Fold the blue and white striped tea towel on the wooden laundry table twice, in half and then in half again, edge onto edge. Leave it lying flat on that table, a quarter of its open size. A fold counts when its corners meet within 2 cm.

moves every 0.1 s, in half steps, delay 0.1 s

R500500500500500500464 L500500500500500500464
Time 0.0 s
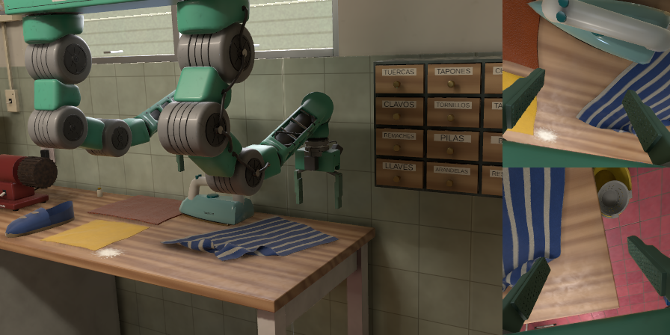C511 R542603642500600500584500446104e491561566 L452595728500600500584500446104e404552650

R485502504500498500500 L493504491500508500500
R460504508500494500500 L485510479500520500500
R429510513500490500500 L472518461500534500500
R407514516500486500500 L463524450500544500500
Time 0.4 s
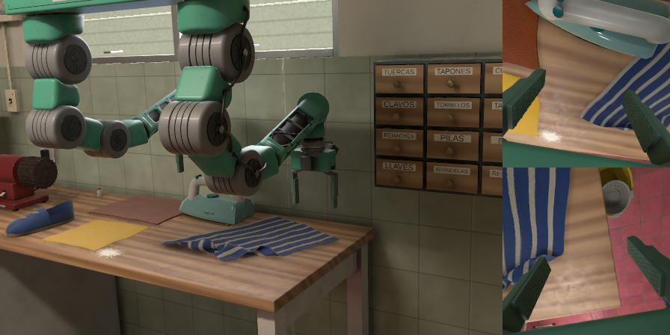C511 R536604644500600500586500448096e489561564 L450596725500600500577500437095e402553646

R392514520500484500500 L458528441500552500500
R386514521500482500500 L457530439500554500500
R383514523500482500500 L457530437500556500500
R385514523500482502500 L457528437500556500500
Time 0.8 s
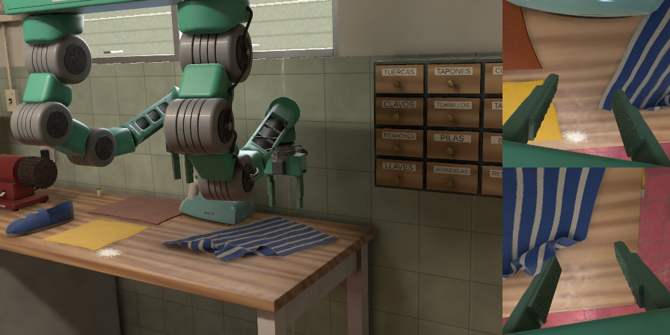C511 R515607648501600500591499458068e486563560 L442602714500600501551500414068e394556634

R385514523500484502500 L457528437500556500500
R385514525502484502500e496504499 L457530437500556502500
R385514523502482500500e497502504 L457530439498556502500
R387514523500482500500e496502512 L459528439498554502500
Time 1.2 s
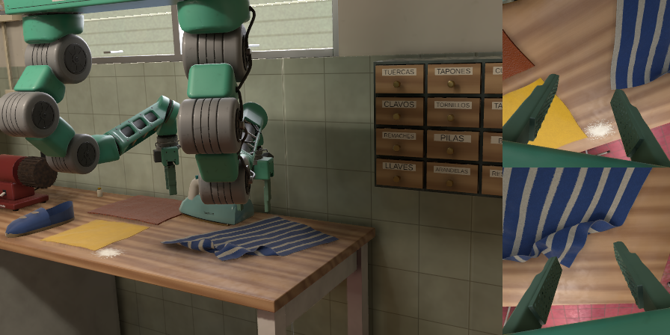C511 R494609652500600500595500468068e486564560 L434607702500600500517500401068e386557621

R400512521500484500500e495504517 L462526446500550500500e467504440
R414510517500488502500e495502517 L467522452500542500500e471508449
R444506512502492502500 L477516468500528500500e481510465
R471502506 L490508484e492504485
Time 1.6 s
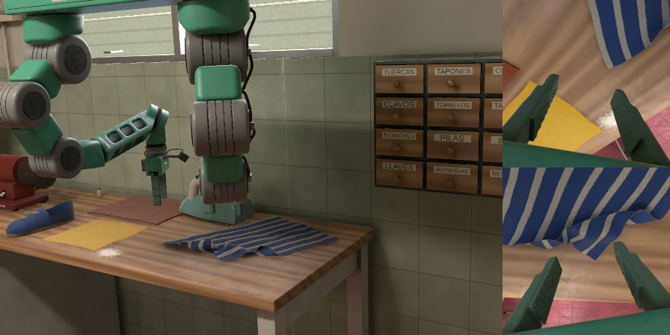C511 R477611656501600500597499477068e485565563 L427611693500600500489500401068e381557611

Le498502498
R500500500
hold
hold
hold
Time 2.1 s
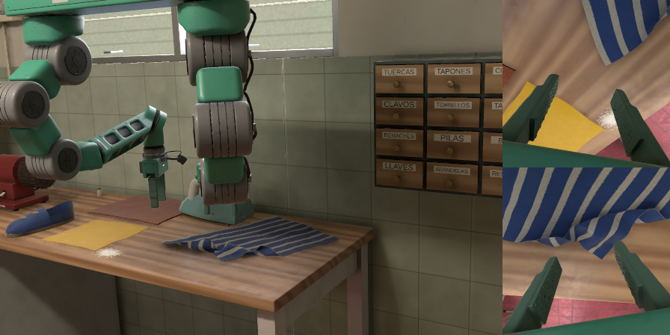C511 R476612656500600500597500477068e485565563 L427612693500600500487500401068e380558611

B495500494
B484499480
B473498465
L497502493 B469498461
B476498470
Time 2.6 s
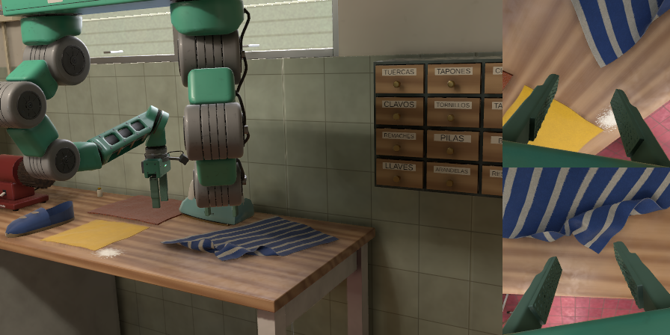C511 R477611647500600500596500471068e478565552 L430612687500600500481500402068e378558607

hold
hold
hold
hold
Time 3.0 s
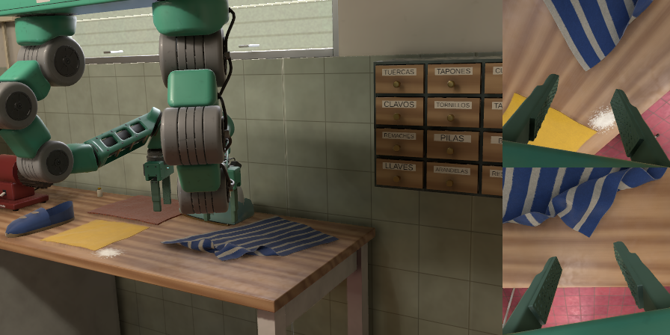C511 R477611642500600501594500467068e476565548 L432611683500600501477500403068e377558606

hold
hold
R502526500e500498500 L500526500500498500500e498518498
R502554498e501496496 L498554498500494500500e497528495
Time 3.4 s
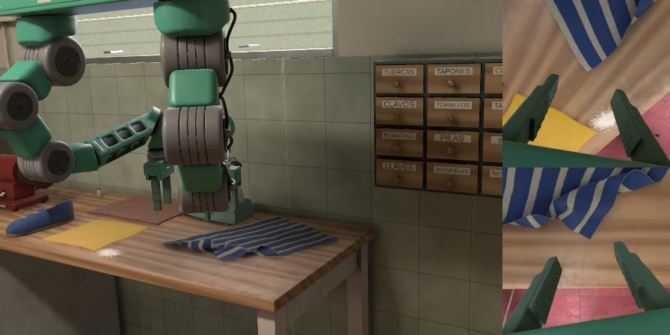C511 R477612642500600500594500467068e476565548 L432612683500600500478500403068e377558606

R503588494 L499586494500492500500
R503598494 L499598494500490500500
R503600496 L499600496500492500500
R502586498 L498588498500494500500
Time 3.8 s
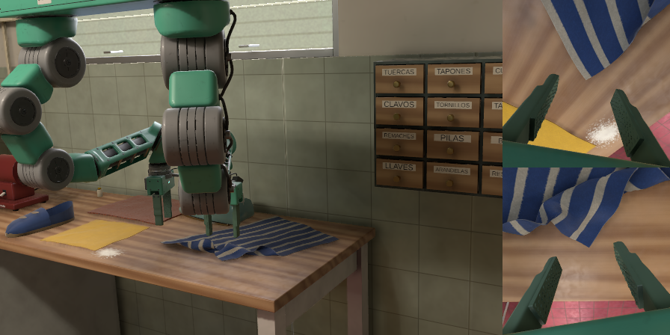C511 R478628641500600500594500467068e476568546 L432628682500600500483500401068e376564606

R500564500 L500564498
R500546498 L500544498
R500528500 L500528500
R500520500 L500520500
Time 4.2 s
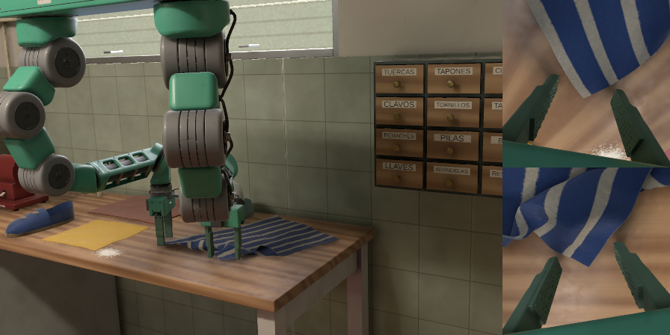C511 R478639641500600500594500467068e476570546 L432639682500600500485500401068e377566606

R500512500 L500514500
R500510500
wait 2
R500510500500498500490 L500512500500500500490
R500512500500498500490 L500512500500500500490
R500512500500500500490 L500512500500500500490
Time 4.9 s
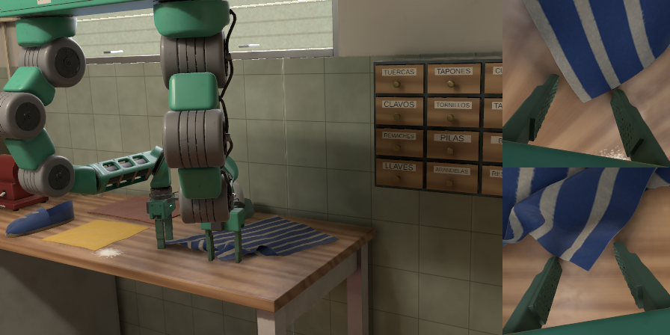C511 R478640641500600500595500467067e476570546 L432640682500600500485500401068e377566606

L500514500
R502514502 L502514500
R502516502500500500460 L504516499500500500460
R503516505500500500460 L505516495500500500460
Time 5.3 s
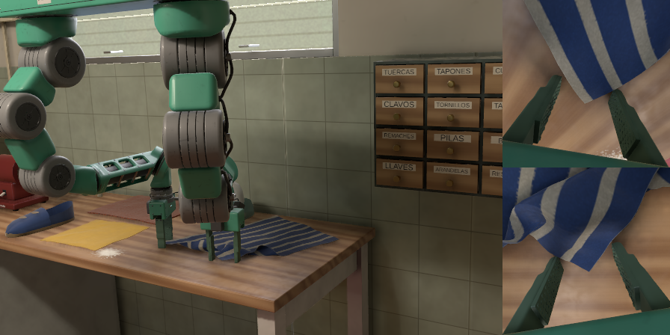C511 R477641641500600500595500467057e476570547 L432640682500600500484500401057e377567606

R505514505500500500490 L507516495500500500460
R505512507500500500490 L510514498500500500490
R505510507500500500490 L510510498500500500490
R503506507500500500490 L509508497500500500490
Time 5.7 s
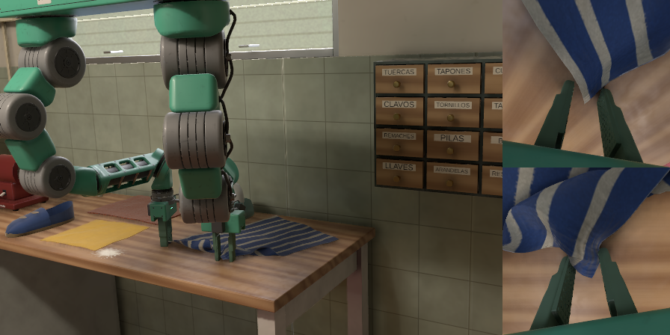C511 R478642642500600500595500467022e476570548 L433642682500600500484500401021e377567607

R503504505500500500490 L504504499500500500492
R504506501500500500473 L502502500500500500493
L502502500500500500493
hold
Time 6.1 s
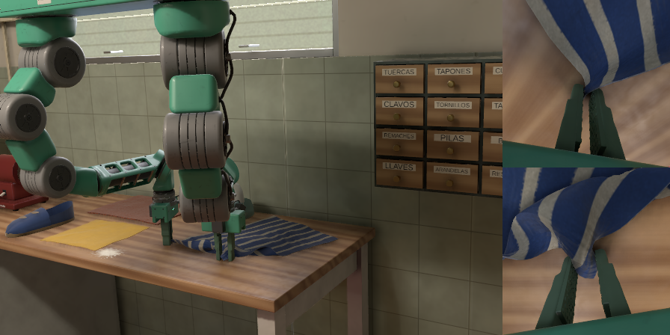C511 R479642643500600500594500467015e476570549 L434643682500600500484500401003e377567607

hold
hold
hold
R500498500 L500498500
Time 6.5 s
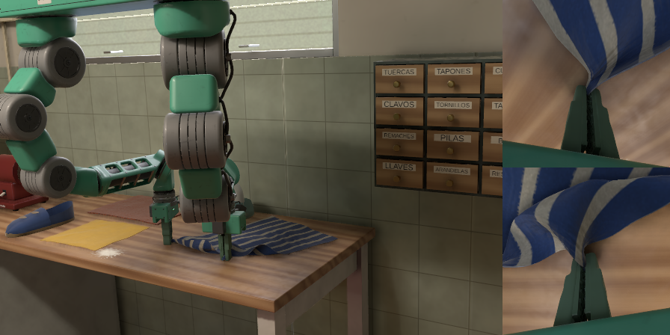C511 R478643643500600500594500467003e476570549 L434643682500600500484500401003e377567607

R500488500e500496500 L500488500e500484500
R500470500e500486498 L500470500e500472500
R500462502e500476500 L500462500e500466500
R500464502e500472500 L500464500e500470500
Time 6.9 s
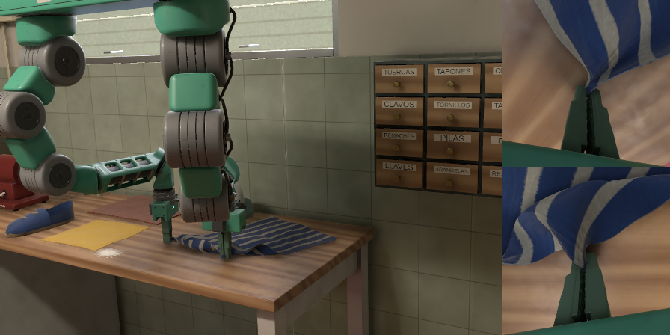C511 R478639643500600500594500467003e476568548 L434639682500600500484500401003e377563607

R500472500e500472500 L500472500e500474500
R500474500e500474500 L500474500e500474500
R500476500e500474500 L500476500e500474500
R500478500e500474500 L500476500e500474500
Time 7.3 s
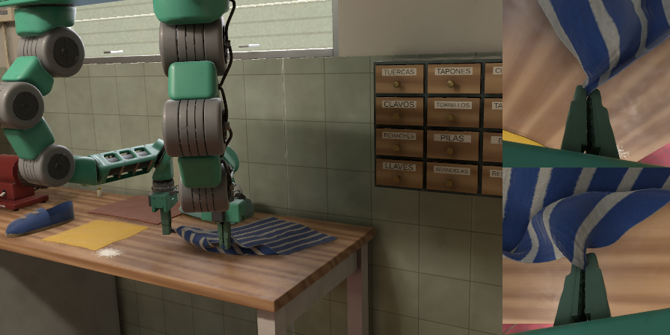C511 R478633643500600500594500467003e476563548 L434634682500600500484500401003e377558607

R500476500e500474500 L498476498e500474500
R500476500e500474500 L500476500e500474500
R500478500e500474500 L500478500e500474500
Re500478500 Le502478502
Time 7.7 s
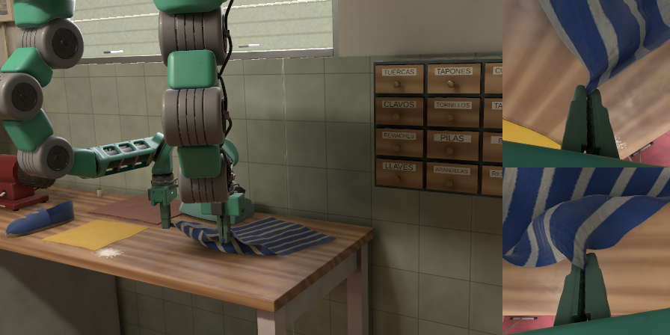C511 R478629643500600500594500467003e476558548 L434629682500600500484500401003e377553607

hold
hold
hold
hold
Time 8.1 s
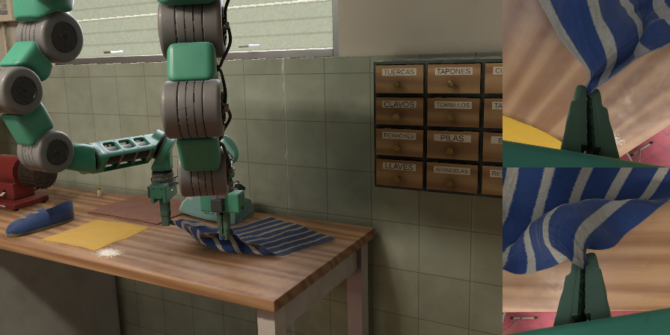C511 R478628643500600500594500467003e476557548 L434628682500600500484500401003e377552607

L500500500
hold
R500494498 L500494500
R499476494 L500474502
R496450487500498498500 L501450506500502498500
R493424479502498498500 L501424508502504498500
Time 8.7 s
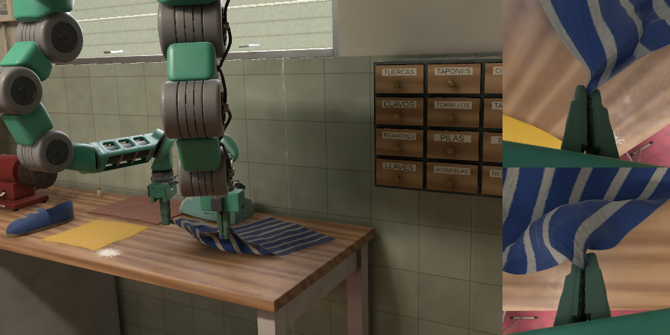C511 R478625642500600500594500467003e476556547 L434625682500600500484500401003e377551607

R492408471505498497500 L498408510505506497500
R489398464507500493500 L501398508509508493500
R488394460510500489500 L503396509511510492500
R486394457512500488500 L503394507514510490500
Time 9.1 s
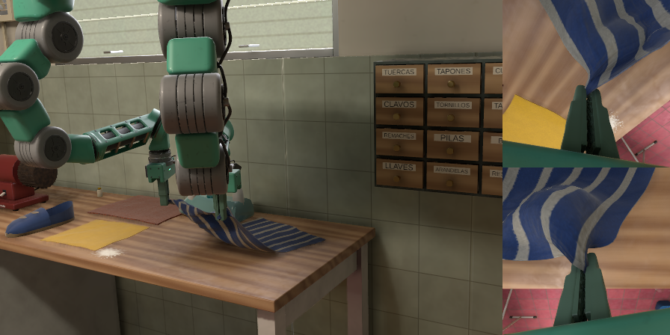C511 R477608637503600504595498468003e476553538 L434608684504600504480505402003e375548604

R487392455514500488500 L503390507514508490500
R487392455514500488500 L502390502514508488500
R486392457514500488500e513490457 L500392500516506490495
R484392459514500488500 L500390498516506490500
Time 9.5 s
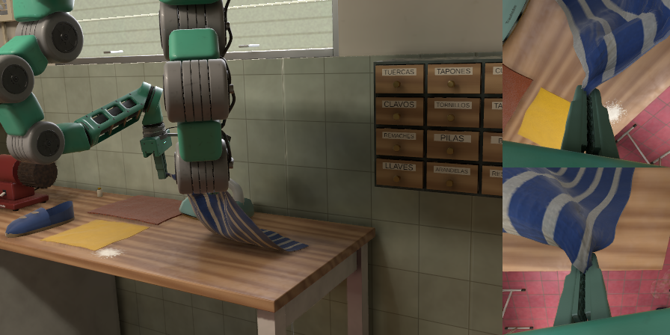C511 R474588628511598514595494468003e478549528 L434588684511599513475515404003e373544600

R484392459514502488500 L499390496518506491500
R484390459514502486500 L499388494518506489500
R486390457514502486500 L499390494518504489500
R486392459514500486500 L499390494518502489500
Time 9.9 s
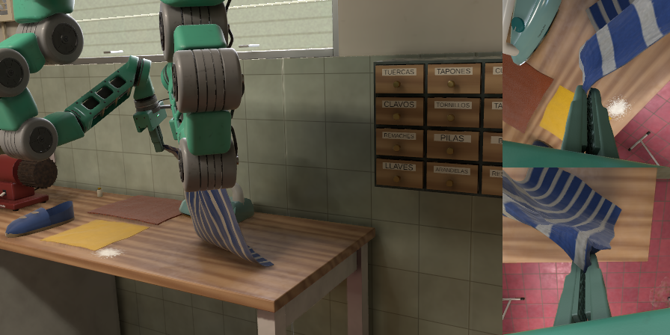C511 R471567621518595524594490467003e482545522 L434567683519595523473527408002e370542597

R489394464516502486500 L499392496518502489500
R491404468514502486500e517480496 L496402497518502489500e523558532
R494420475512502488500e514496516 L496420499516500490500
R497440479509502491500e510494514 L497436506513498492500
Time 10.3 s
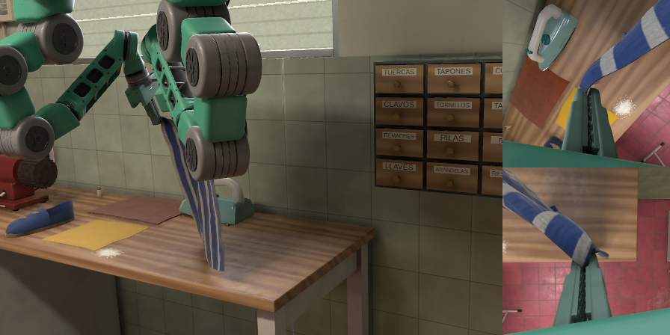C511 R468547615526591534593486467003e486542523 L434548680528591531473538412002e372547600

R504462488507504495500e505496507 L499456508510498498500
R520488499503504496500e496506499 L514486516
R543510513 L534510529
R561532523496502499500 L553534540500496502500
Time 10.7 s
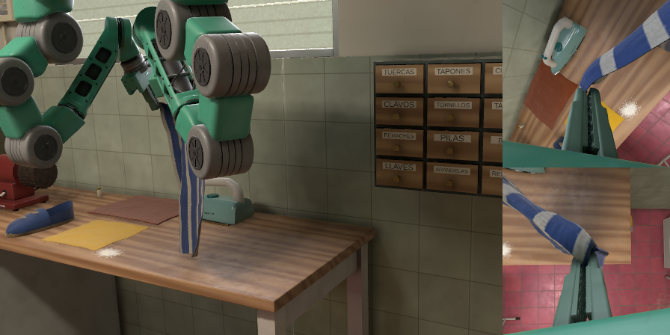C511 R469541614529588537593484466004e485544524 L437541680531588535473544414002e374548604

R574550530493502503500 L564550546497496504500
R580568532491502505500 L570568547495496507500
R582578533491504507500e465538505 L572578547493496509500e527510534
R582584533489504506500e471528508 L572584547490496511500
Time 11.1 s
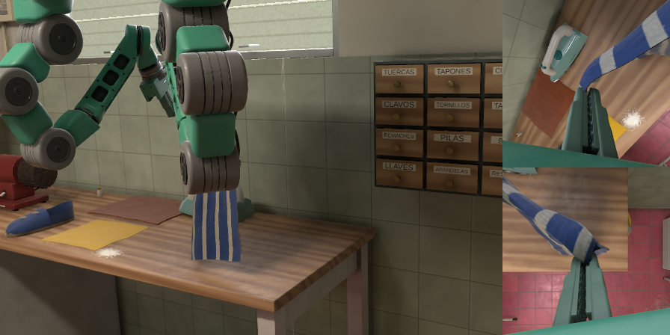C511 R481550620526590534593486467004e479552525 L449550686528590532472540413002e381551613

R580584530489504508500 L572584547490496511500
R582588533487502508500 L574586548490496511500
R582586531489502508500 L572584547493496509500
R580588530489504508500 L570586545493496509500
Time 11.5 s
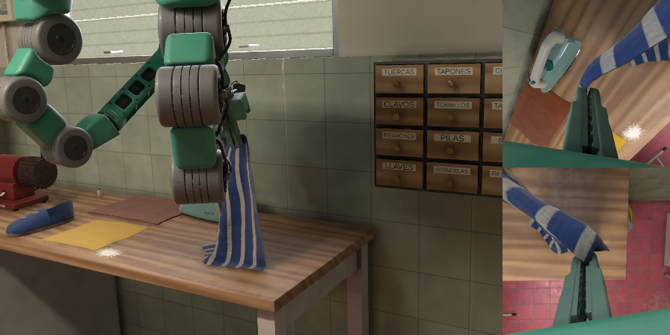C511 R495566627521594527594488468003e475556530 L463566693522594525470531410002e390552622

R582586531489504508500 L570586545493498509500
R582586531487504506500 L572584545493498509500
R582586531487502508500 L572584547491496509500
R583588529487502508500 L572584547490496511500
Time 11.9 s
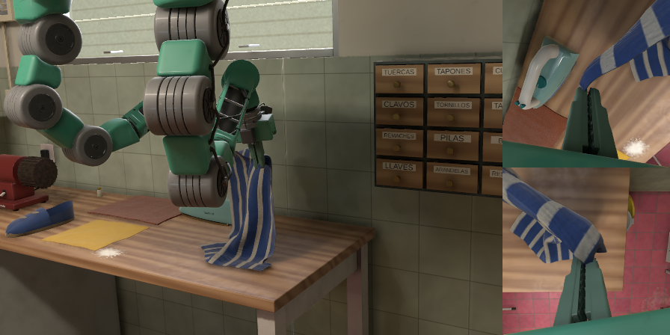C511 R509581633516597520594491468003e475559539 L477581699517597519468523408002e401552631

R582586531489502508500 L570584545491498509500
R583588529489504506500 L570584545493498509500
R571590523487504508500 L561586540493498509500
R545598509484502510500 L536594528490496513500
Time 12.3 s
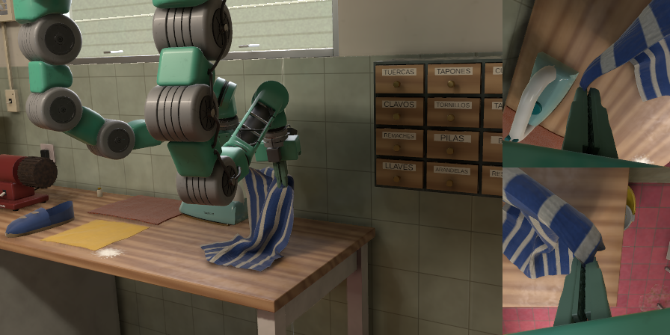C511 R523596640510599514595495469003e480561550 L491597706511599511467514407002e413549640

R511602492482502511500 L499598508488498512500
R466596469482502511500 L454592485486498514500
R432584453484504510500 L422580470488498512500
R413572444 L404568463
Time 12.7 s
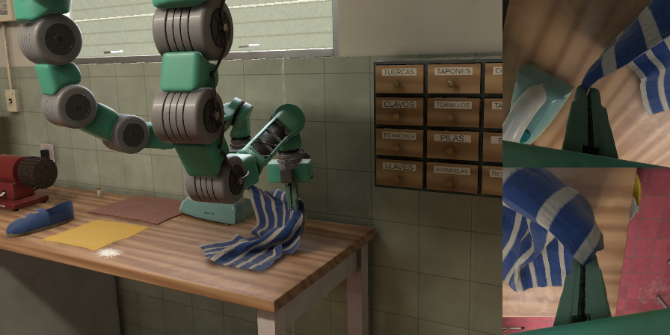C511 R522613639503600504595499469003e480562551 L490613705503600502466503406002e415550642

R409566444493502503500 L399562460
R408560441 L397556460500498502500
R408558441 L399550462
R407554443 L400548463
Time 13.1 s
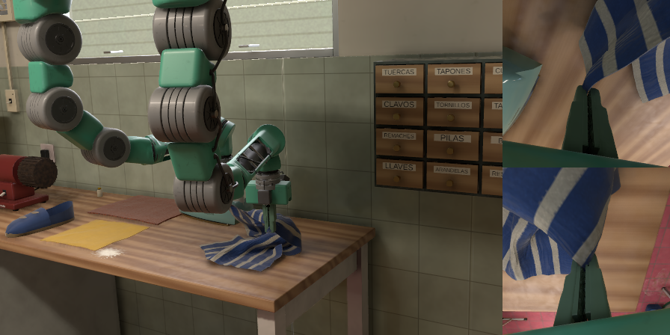C511 R505623630501600501595500469003e475564538 L473624696501600499467500406002e400558631

R413552446 L404546463
R424546452 L418540469
R445538461 L436528480
R470526473 L462516494
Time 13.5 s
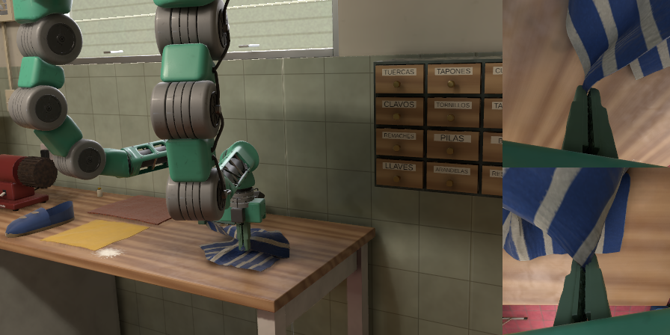C511 R489631623501600501595500469003e474563528 L457632688501600499467499406002e389561621

hold
hold
hold
hold
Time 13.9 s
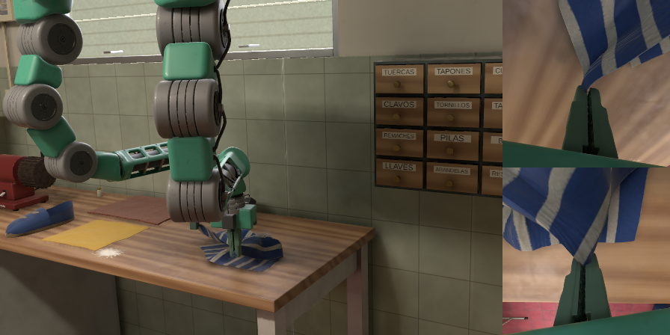C511 R486633621501600502595500470003e474563527 L454634687501600499467499406002e388561620

hold
hold
R501490492 L497480508
R499472494498504500500 L497456504504498501500
R497446495500504498500 L498428502506498499500
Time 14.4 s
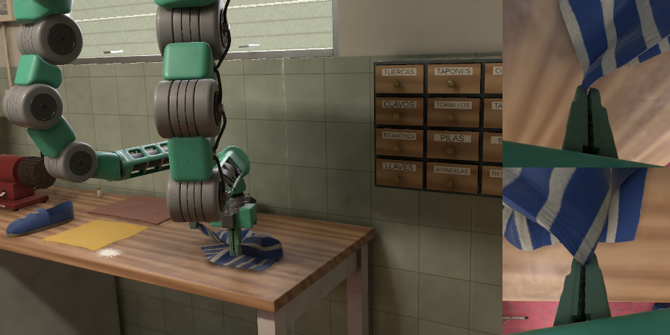C511 R486630622500600502595500469003e474563527 L454630687501600500467500406002e387561619

R495430495503502496500 L496412499507498497500
R492410497507502493500 L494396501511498494500
R490398497510502489500 L491386503514498490500
R490388497512502488500 L490382500516498488500
